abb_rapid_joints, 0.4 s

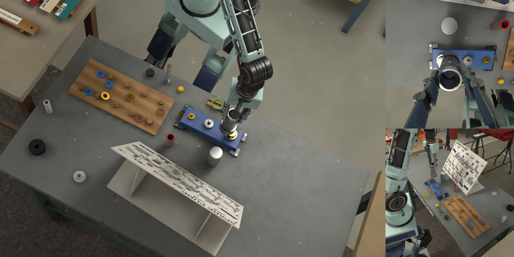R joints -22 26 39 102 -19 59 -144, 315 374 205, 0 -1 -100, 53 -85 1, 41. Torso joints 354. Base. Camera 978 559 1495, -38 -18 -91, -64 75 12
MoveAbsJ [-22.5,25.8,38.7,102.3,-18.8,59.1,-143.6], vmax, fine, tool0;
g_MoveTo 40.5;
Set_torso [353.9];
Set_base [0.0,0.0,0.0];

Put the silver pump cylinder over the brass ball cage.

MoveAbsJ [-25.0,28.4,39.1,103.1,-21.3,56.6,-143.7], vmax, fine, tool0;
g_MoveTo 31.7;
